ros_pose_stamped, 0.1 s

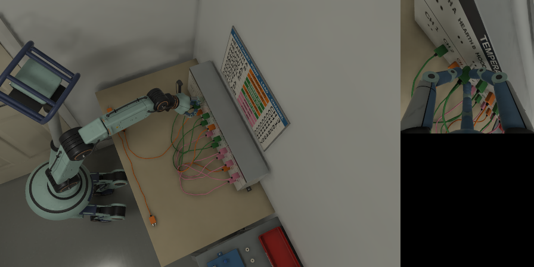R 604 288 166, 66 25 -71, 65 -67 36, 21, tips 0 -20 146, 11 6 143, -19 11 147. Base. Camera 496 -347 1478, 9 35 -93, 100 -4 8
pose: {position: {x: 0.6040, y: 0.2875, z: 0.1655}, orientation: {x: 0.832, y: 0.404, z: 0.378, w: 0.032}}
gripper: {position: 0.0206}
thumb: {thumb_x: 0.0000, thumb_y: -0.0198, thumb_z: 0.1460}
index: {index_x: 0.0112, index_y: 0.0061, index_z: 0.1430}
middle: {middle_x: -0.0194, middle_y: 0.0110, middle_z: 0.1468}
base: {forward: 0.0000, left: 0.0000, turn_left: 0.000}

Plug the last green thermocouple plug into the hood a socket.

pose: {position: {x: 0.6103, y: 0.2911, z: 0.1656}, orientation: {x: 0.828, y: 0.411, z: 0.379, w: 0.039}}
gripper: {position: 0.0053}
thumb: {thumb_x: 0.0010, thumb_y: -0.0141, thumb_z: 0.1432}
index: {index_x: 0.0114, index_y: 0.0064, index_z: 0.1432}
middle: {middle_x: -0.0135, middle_y: 0.0038, middle_z: 0.1437}
